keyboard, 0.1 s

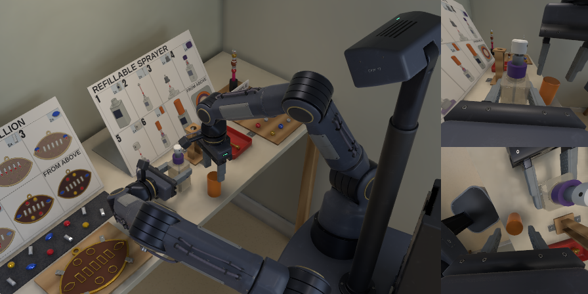R -18 1122 1129, 0 100 0, -56 0 83, 58. L -116 1143 1161, 64 14 76, 76 0 -64, 49. Base. Camera 1214, 0 67 74, 100 0 0

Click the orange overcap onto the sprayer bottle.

R> f11 L> x9
